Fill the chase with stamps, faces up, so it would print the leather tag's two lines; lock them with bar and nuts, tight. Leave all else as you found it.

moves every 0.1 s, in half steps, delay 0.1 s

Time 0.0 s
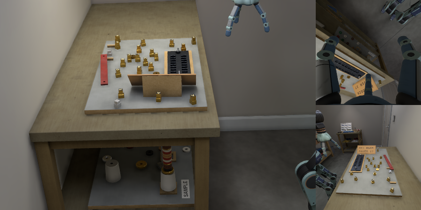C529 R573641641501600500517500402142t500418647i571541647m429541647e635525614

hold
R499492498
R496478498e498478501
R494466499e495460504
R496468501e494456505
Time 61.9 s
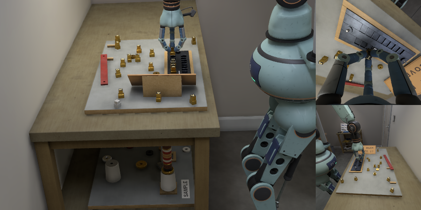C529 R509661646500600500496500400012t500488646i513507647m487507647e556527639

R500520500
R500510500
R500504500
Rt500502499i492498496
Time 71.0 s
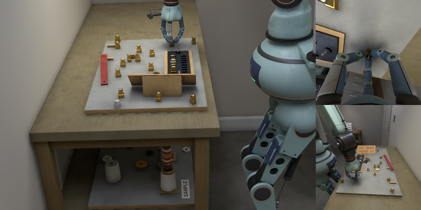C529 R509669690500600500522500598014t500486647i514507647m487507647e551536662

Rt500502499i495498497m505498497
Rt500504497i491495495m508496495
Rm509496496
R500492500i492496497
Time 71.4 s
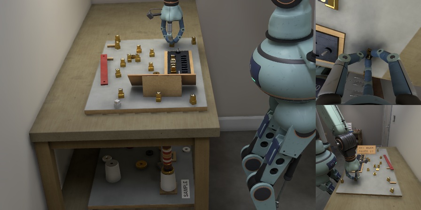C529 R509669690500600500522500598011t500488646i513507646m488506647e551536662

R500480500t500503499i492497497m508498497
R500464500i492498497
R500452500
R501456494500494500500
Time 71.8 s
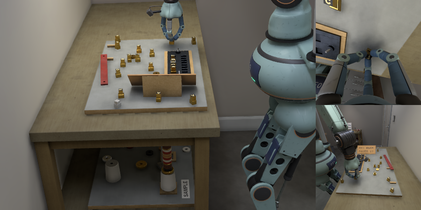C529 R509664690500600500522500598011t500488646i513506647m488506647e555532660

R501470489500484500500
R502486475502466499500
R504496461502446499500
R508500447500428500500
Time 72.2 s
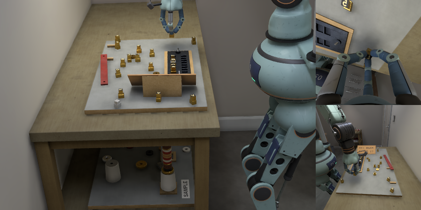C529 R509658686500600501503499600011t500488646i513507647m488506647e558529656

R509500438500416500500
R509500435500410500500
R508500434500408497500
R509500433500408497500
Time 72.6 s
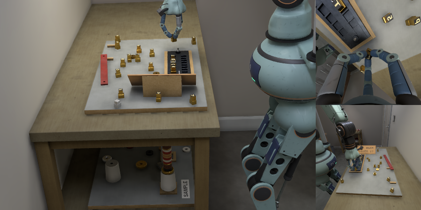C529 R511658673499600500443499582011t500488646i513507647m488506647e559526650

R509500433500406500500
R509500433500408500500
R510500434500408500500
R509500433499408498500
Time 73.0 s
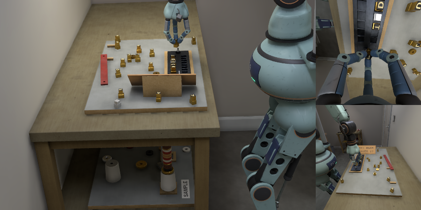C529 R513658660500600501406499535011t500488646i513507647m488506647e561524645

R508500434499408498500
R508500434500408500500
R509500433500406500500t500502499i492498497m509499496
R509500433500406500500
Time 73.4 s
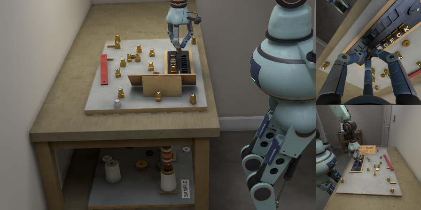C529 R515659645500600500406500467011t500488646i513507647m488506647e562523639

R509500435500408500500
R509500435500410500500
R509500435500412500500i491498496
R507500442500422500500
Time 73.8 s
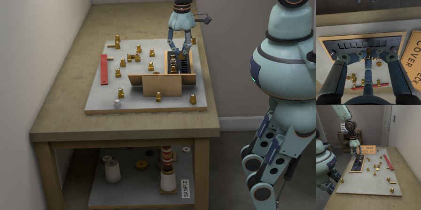C529 R517659630500600501456500410011t500488646i513507647m488507647e563522631

R506502454500434500500
R504510471499458498500
R503518485499478498500
R502524493500490500500
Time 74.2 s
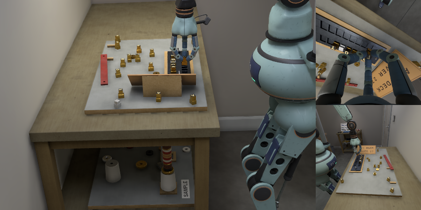C529 R518660621500600500497500400011t500488646i513507647m488507647e562523628

R502526499
R500520500
R500512500
R500504500t500501499
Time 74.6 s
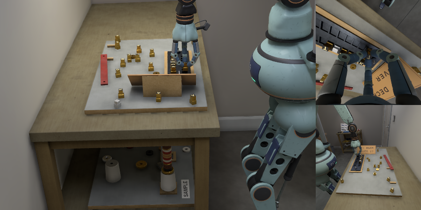C529 R518665620500600500500500400011t500488646i513507647m488507647e558525627

hold
hold
hold
Ri491499496
hold
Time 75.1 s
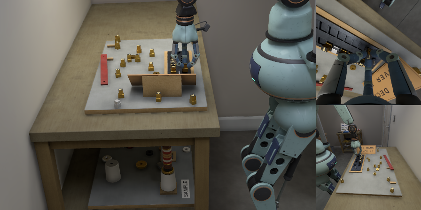C529 R518665620500600500499500400011t500487646i513507647m488506647e558525627

hold
R498502501500504500500
R498504501500508500500t500501500
R498504501500508500500
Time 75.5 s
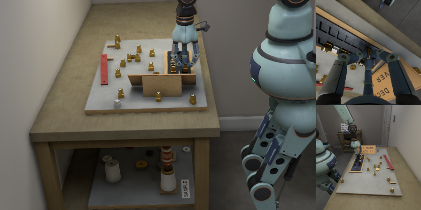C529 R518665621500600500497500400011t500487645i513507647m488506647e558526627

hold
R500502500
hold
hold
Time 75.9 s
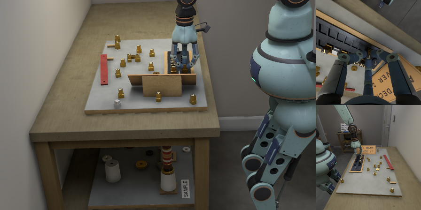C529 R518666621500600500495500400011t500487646i513507647m488506647e557526627

hold
R501502502
R501504502
R500506500
R500508500
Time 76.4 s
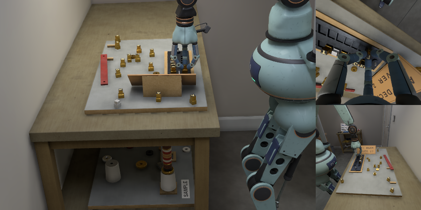C529 R518667621500600500495500400011t500487646i513507647m488506647e557526627

R500506500
R500504500
hold
hold
